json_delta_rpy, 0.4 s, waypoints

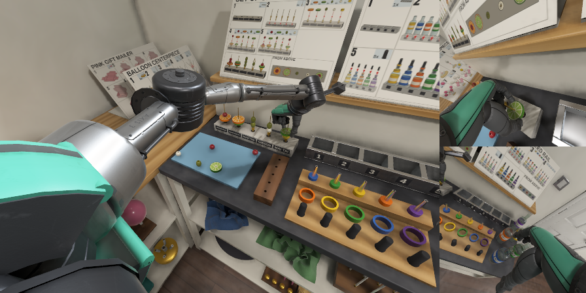R 442 -177 282, 0 0 -100, 100 0 0, 96, tips 15 -12 123, 21 106 124, 4 106 125, -13 107 122, -28 104 102. L 682 261 90, 6 -4 -100, -53 -85 0, 24, tips 14 -20 125, 15 -73 126, 6 -44 68, -10 -41 60, -22 -40 55. Base. Head 41 35. Camera 125 57 515, 53 53 -66, 65 -76 -9

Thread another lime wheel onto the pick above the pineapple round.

{"right": {"position": {"x": -0.1, "y": 0.1, "z": -0.1}}, "left": {"position": {"x": 0.3, "y": 0.0, "z": -3.4}, "grip": 0.30, "thumb": {"thumb_x": -0.1, "thumb_y": 2.5, "thumb_z": 0.2}, "index": {"index_x": -0.2, "index_y": -4.4, "index_z": 0.2}, "middle": {"middle_x": 0.0, "middle_y": 0.0, "middle_z": -0.1}, "ring": {"ring_x": -0.1, "ring_y": -0.2, "ring_z": -0.1}, "little": {"little_x": 0.4, "little_y": 0.0, "little_z": -0.2}}, "base": {"forward": 0.0, "left": 0.1, "turn_left": 0.0}}
